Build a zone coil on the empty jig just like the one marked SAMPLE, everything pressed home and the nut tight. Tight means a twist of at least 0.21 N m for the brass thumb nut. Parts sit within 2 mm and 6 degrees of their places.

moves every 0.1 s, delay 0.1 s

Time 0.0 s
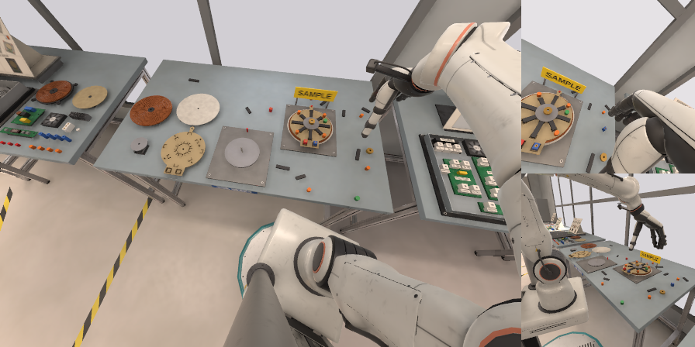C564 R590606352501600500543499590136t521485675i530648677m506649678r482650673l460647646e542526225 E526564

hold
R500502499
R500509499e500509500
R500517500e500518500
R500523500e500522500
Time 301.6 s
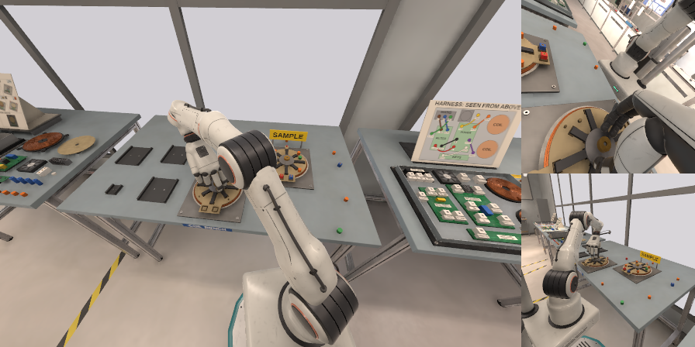C547 R451642366499600500559500419046t520532677i534598678m509599678r486557594l469556584e492561311 E492547

Rl501500500
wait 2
Rt500505500i500495500m500495500
hold
Rt500505500i500495500m500495500
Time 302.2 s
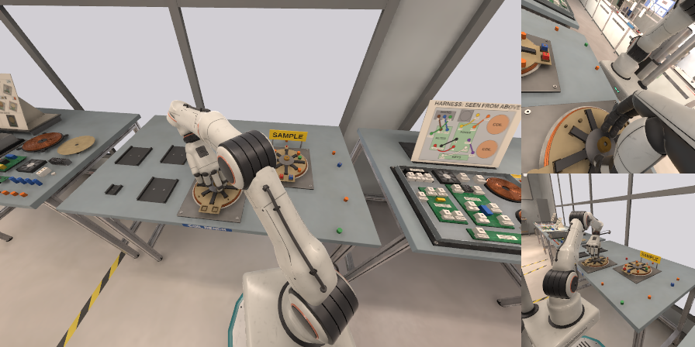C547 R451642366499600500560500420038t521536677i533596678m509596678r486557594l470556584e492561311 E492547

Rt500504500i500495500m500495500
Rt500504500i500495500m500495500
Rt500504500i500495500m500495500
Rt500504500i500495500m500495500
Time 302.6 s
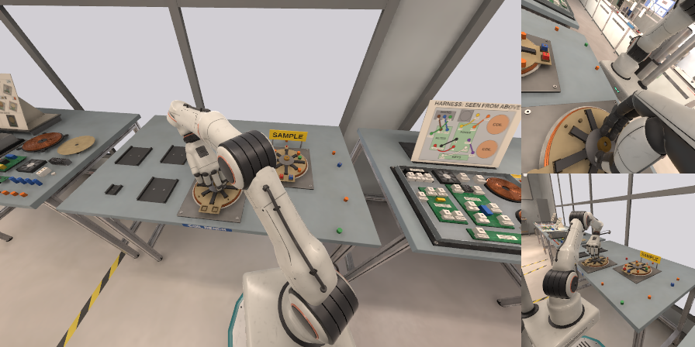C547 R451642366499600500560500420028t522541677i533590678m509590678r486557594l470556584e492561311 E492547

Rt500504500i500495500m500495500
Rt500499500i500495500m500500499
Ri500497500m500501500
R501499500t500511497i499496498m500494498r500500498l500500499
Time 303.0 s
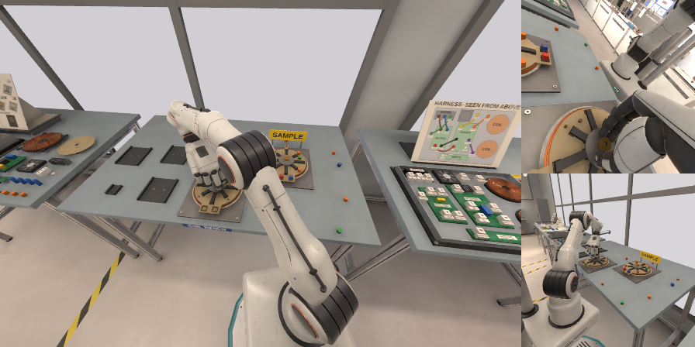C547 R451642366499600500560500420023t522542677i534584679m509588678r486557594l470556584e492561311 E492547

Rt501519495i498492497m499490497r500500496l501500496
R501499500500505501500r500500496
R501499499500516501500t501518495i499491497m499490496r500500496l501501496
R501499499500523500500r500500496l501501496
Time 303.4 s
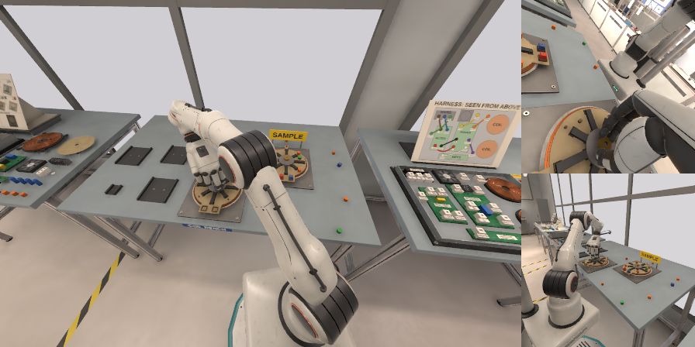C547 R451642366499600500551500414019t520545676i533583678m509587678r486557589l470556580e493561312 E492547

R501499499500525500500t503518495r500501496
R501499499500520501500t505518495r500501496l500501497
R501499499500510501500t507518495m500489495r500501496l500501497
Rt509520494i498493497m500487494r500501496l500501497
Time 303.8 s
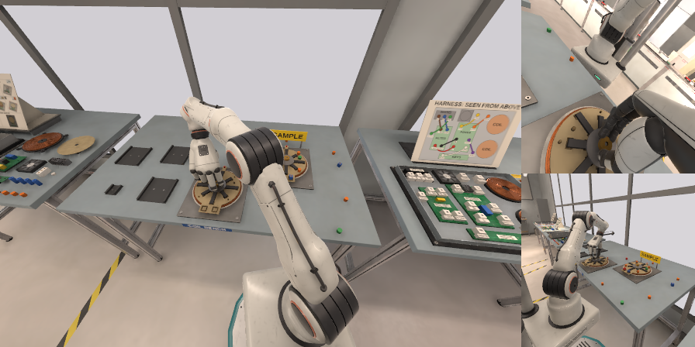C547 R451642366499600500526500403018t516545676i534581677m509587678r486558584l470558576e496561314 E492547

Rt510523493i497492497m500486494r500501496l500501497
Rt510525493i497490497m499485494r500501497
Rt505513497i499495498m499492497r500501500l500500499
R500498499501499501500t500499500i501500500m500499500r500499502l500499502
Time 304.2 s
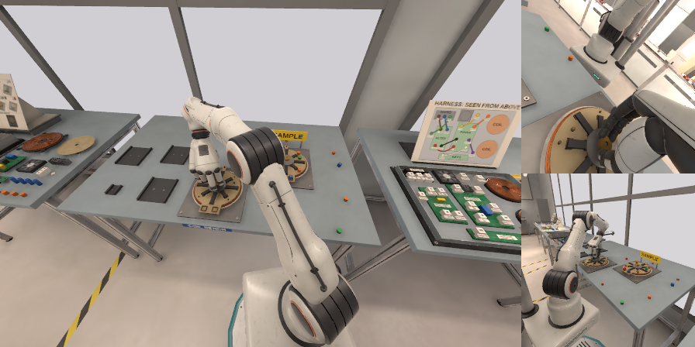C547 R451642366499600500526500403017t516546676i534582677m508587678r486559581l469559573e496561314 E492547

R500498499501497501500i500501500m500501500r500499502
R500498499500495500500t500498500i500502500m500501500
R500497499500495500500t500498500i499502500m500502500
R501495499500495500500t500498500i500502500m500502500
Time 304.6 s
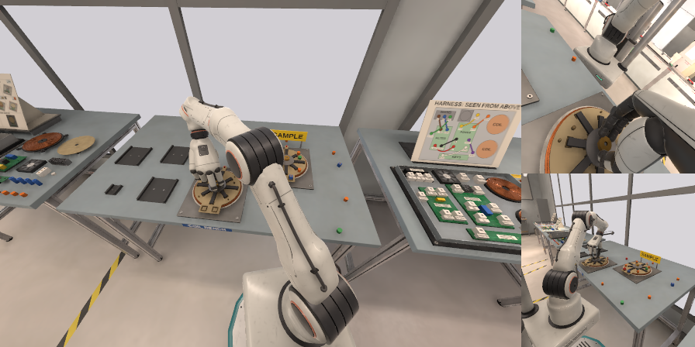C547 R451642366499600500532501405023t516543676i535585678m509590679r486558583l469558575e496560313 E492547

R502490499500495500500t502492500i500512500m500508499r500499503l501500502
R502487500500495500500t503492500i499515500m500509499r500500505l500500504
R509486504500491500500t504494500i499511500r500499504l500499505
R523488512500484500500i499503500r500500503l500500504
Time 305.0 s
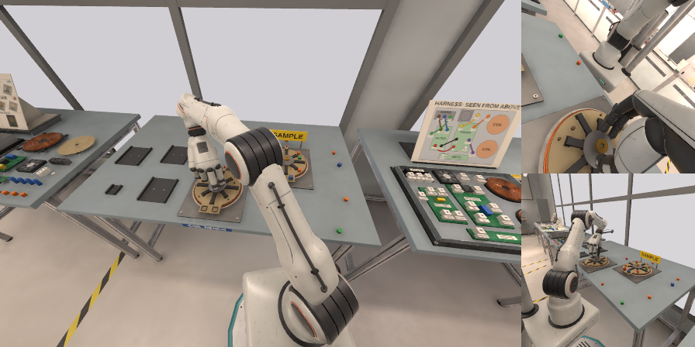C547 R452637367498600500541501409043t519535676i534599678m509599678r486557587l469557579e496560313 E492547

R531493517500480499500r500500503
R531500517500481499500r500500503l501500502
R522504511500486499500r499500503l500500502
R512502505r499500503l500499502
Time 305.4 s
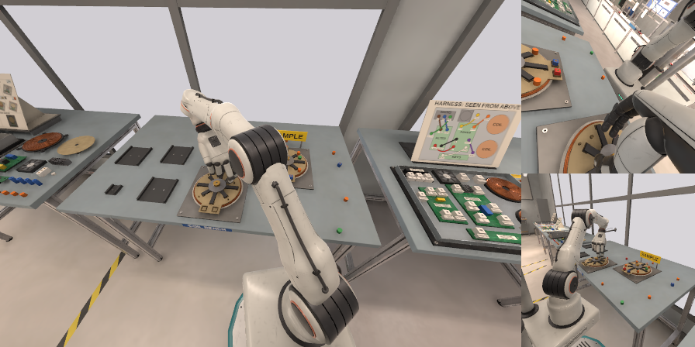C547 R464636374498600499563501423043t521534676i533599678m509599678r486557591l469557582e498558312 E492547

Rr500500503
Rl501499501
R501500499l501499501
Rl501499501
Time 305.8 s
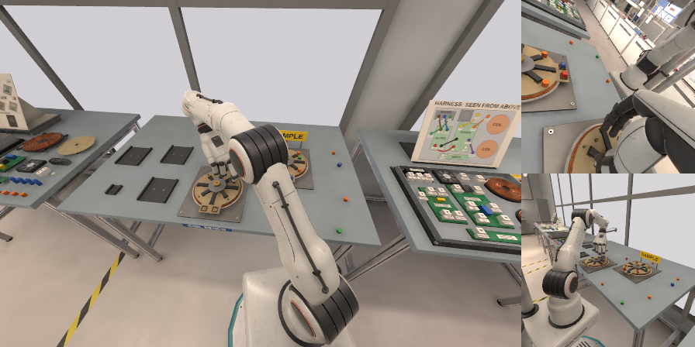C547 R464637374499600500564501423043t521534676i533599678m509599678r486557594l470556584e498558312 E492547

Ri500501501
Rt500495501i499508502m500494497
Rt500480503i496523503m499476481
Rt501468502i494533501m499464454
Rt501459498i491537497m500475447
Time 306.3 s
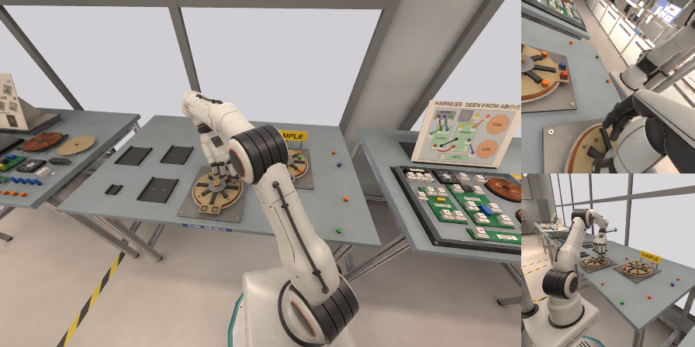C547 R464637374499600500564500423062t521514679i530623681m507572653r486557594l470555584e498558312 E492547

Rt501470496i492525495m501491459
Rm501497480
Rm501497490
Rm500500493
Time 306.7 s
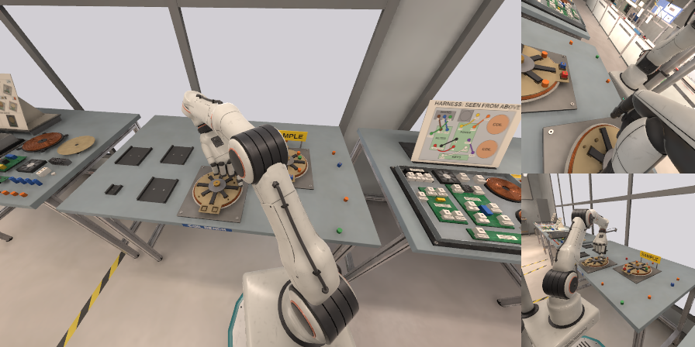C547 R464637374499600500564500423098t522485675i522648676m509561610r486557594l470555584e498558312 E492547

Rm500501495
R501499499500499500500t500507502i500493502
R502497502500496500500t500513502i500486502
R503495506500493500500t500516501i500483501
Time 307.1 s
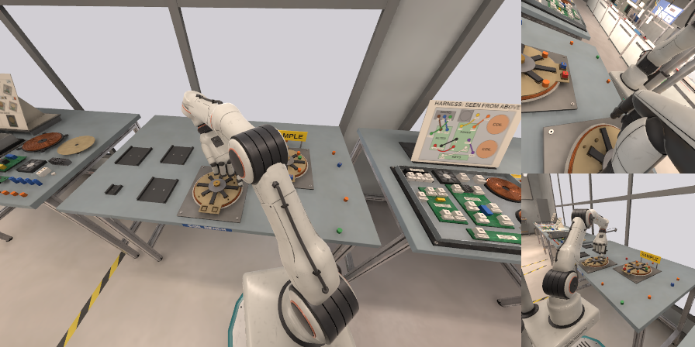C547 R465636374499600500566500425088t522492677i522640678m509562605r486557594l470555584e498558312 E492547

R505494512500488500500t500511500i500488500
R506494515500484500500t499509500i499489500
R507495517501482500500t499511500i499488500
R507496518501481500500t500511500i500488500
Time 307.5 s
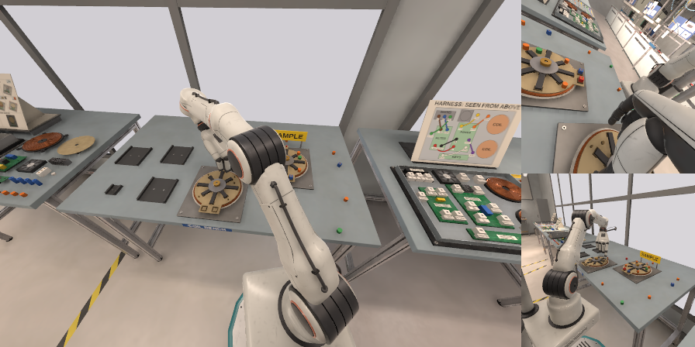C547 R467634381499600499581501441063t521507677i521622678m509562605r486557594l470555584e497559313 E492547

R506496518501481500500t500509499i500489495
R506496518501481500500t500509499i500488486
R507497517501481499500t500509496i502488480
R507498517501481499500t501510490i503489485
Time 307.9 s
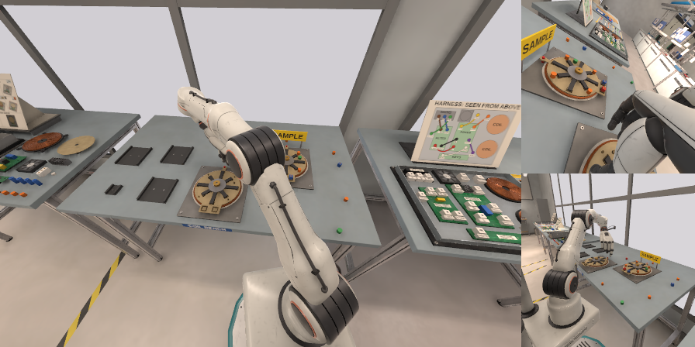C547 R469633389499600499594500467041t521520675i522604663m509562605r486557594l470555584e497559312 E492547

R506498518501481500500t501510481i502490493
R506498518501481501500t500506486i501492499
R507498517501482500500t501507490
R507499517502482500500t502510496
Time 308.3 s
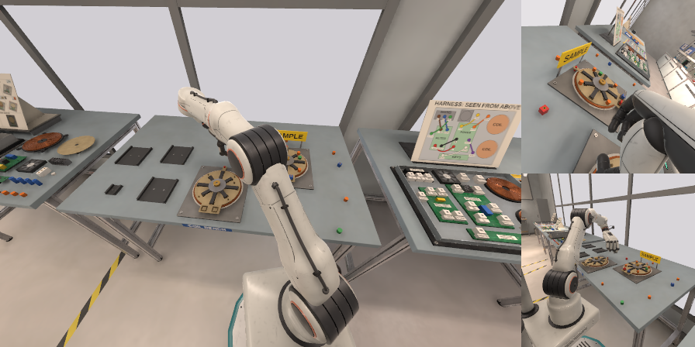C547 R472633397500600498600500495025t522531657i524593657m509561605r486557594l470555584e498557311 E492547

R507500518502481500500t500501501i500497499
R507500518501481501500t499496500i500499500
R507501517501481501500t500500499
R507501517502481501500t501505498
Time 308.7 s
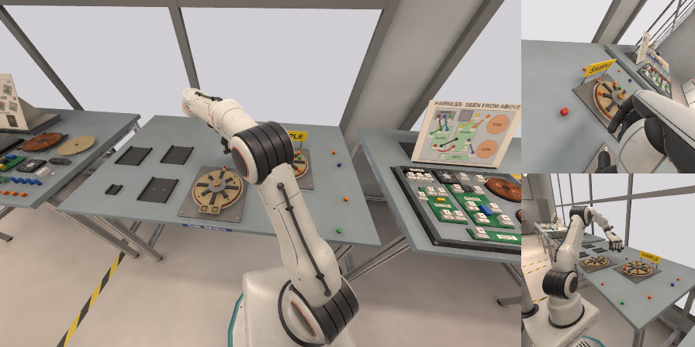C547 R474634405500600498597500524022t523533656i524592657m509561605r486557594l470555584e501554309 E492547

R507501517502482501500t501507497i501494497m500500498r500501498l500500498
R507503518501482500500t501503499i500500499m500501500r499500500l501500500
R506504518501481500500t500502500i500499500l500500501
R507505517502481501500t501505499i501496499m500500498r500500498l500501498
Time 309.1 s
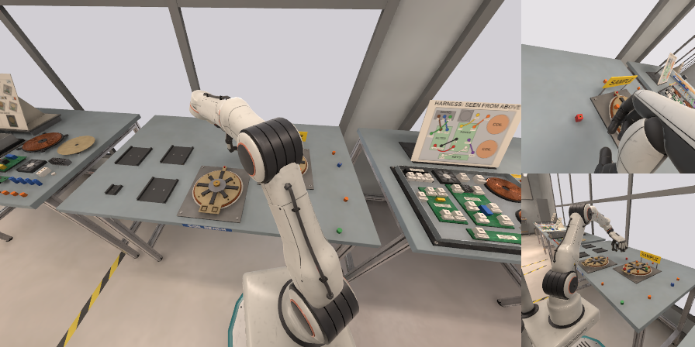C547 R476635413501600499586500550016t524540654i525591656m509562604r486557594l470555584e504551307 E492547

R508505517502481501500t501510497i502490496m500500495r500500496l501500496
R507506517501481501500t500500501i499503501m500500502r500500501l501500501
R507507518501482501500m500500503
R507507518502482501500
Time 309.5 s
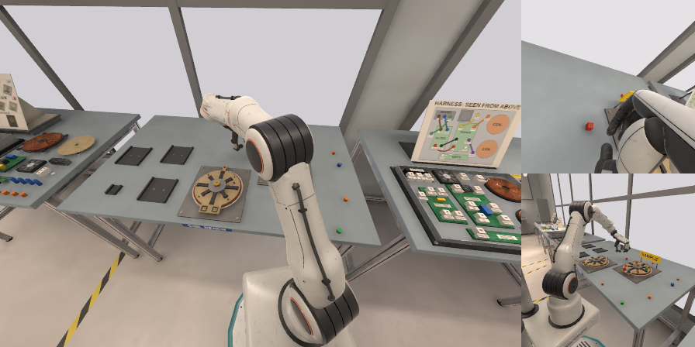C547 R479638420501600499571500570010t525544654i525588655m509562603r486557592l470555583e507550307 E492547

R507507517502482502500m500500501l500500501
R507508517501481502500
R507508517501482501500
R507509516502484501500
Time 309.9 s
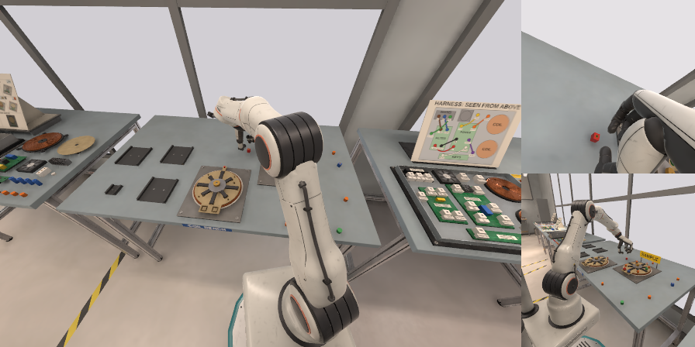C547 R481642429501600499545500589015t524541655i524593657m509562605r486557594l470555585e512549308 E492547

R506508512502488501500
R504505507501491501500
R502503503501495501500
R501500501
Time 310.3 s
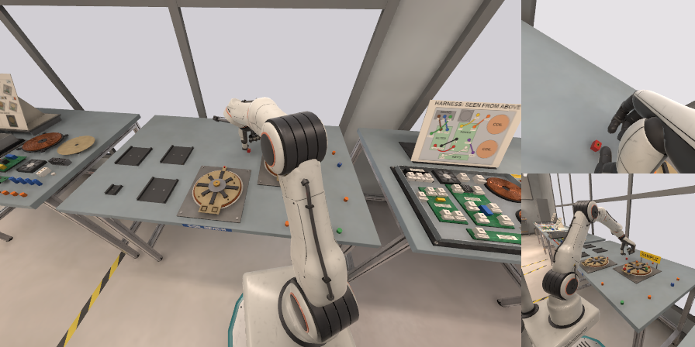C547 R483645433501600500532500595015t524541655i524593657m509562605r486557594l470555585e514549309 E492547

hold
hold
R501505499500500501500
R501511499
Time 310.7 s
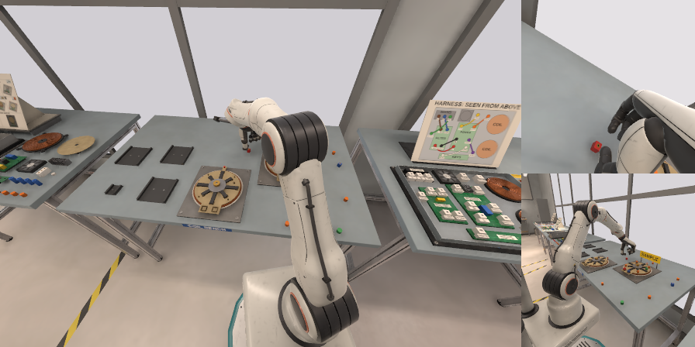C547 R483646434500600500532500595015t524541655i524593657m509562605r486557594l470555585e514549310 E492547

R501514500
R500512500
R501510499
R501508499
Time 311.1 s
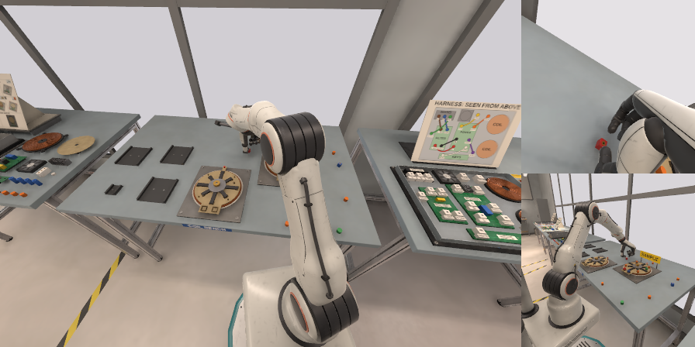C547 R483652434500600500532500595015t524541655i524593657m509562605r486557594l470555585e513551311 E492547

R501507499
R501506499
R501503499
hold
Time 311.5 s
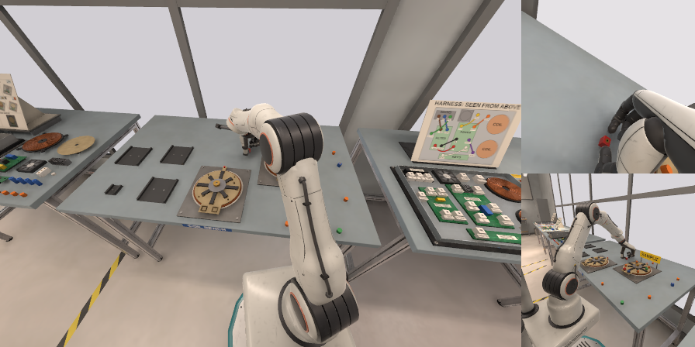C547 R483655434500600500532500595015t524541655i524593657m509562605r486557594l470555585e513551312 E492547

hold
Rt500504500i500497500
Rt500507500i500495500
Ri501494500
Ri501494500
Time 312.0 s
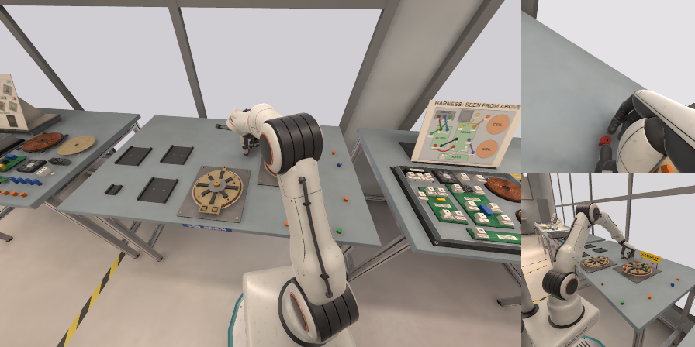C547 R483655434500600500532500595007t524547655i525588657m509561605r486557594l470555585e513551312 E492547

Ri501494500
Rt500501499i500494499
Rt500502499i500494499
Rt500499499i500499499
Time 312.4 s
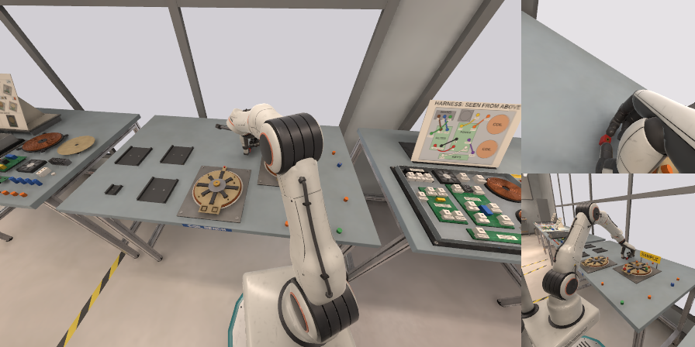C547 R483655434500600500532500595003t524548655i525582657m509561605r486557594l470555585e513551312 E492547

Rt501505497i501495497m500500498r500501498l501500498
Rt502511495i502490494m500500495r500500496l501500496
Rt502514494i503487493r500500496
Rm500500495r500500496l501501496
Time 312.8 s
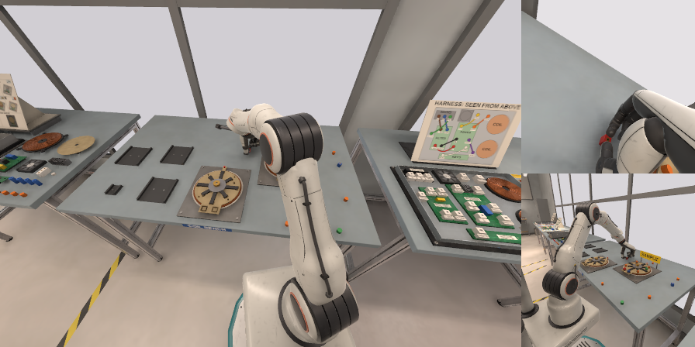C547 R483655434500600500532500595001t525549653i526581656m509562601r486557590l470555581e513551312 E492547

Rt501514495i502486494m500500496r500500496l501501496
Rm500500496r500501496
Ri502486493m500500496r500501496l500501497
Rt502514494m500500496r500501496l500501497
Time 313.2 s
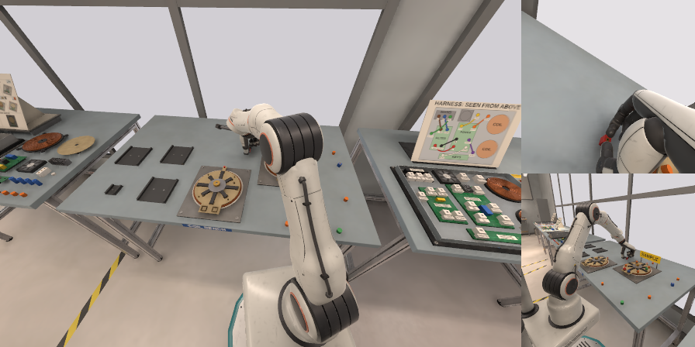C547 R483655434500600500532500595000t524550654i526581657m509562595r486557586l470557577e513551312 E492547

R501497499m500500496r500501496l500501497
R500495498m500501496r500501496l500501497
R497488490
R493482479500499501500m500502498r499502498l500501498
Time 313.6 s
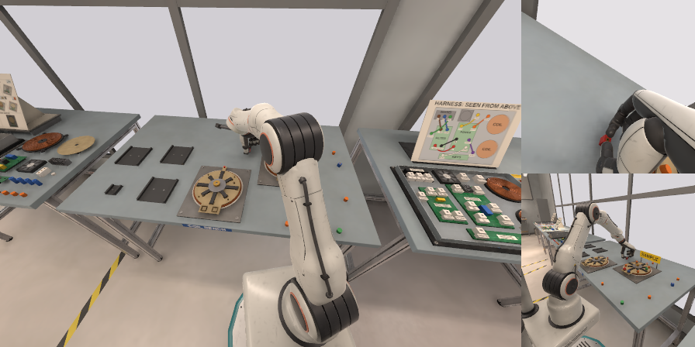C547 R482653432500600500532500595001t524550654i526581657m509563590r486558581l469558573e513550310 E492547

R486477465500498501500
R481476454500497500500
R479476448500497499500r500502499
R479479446499497500500
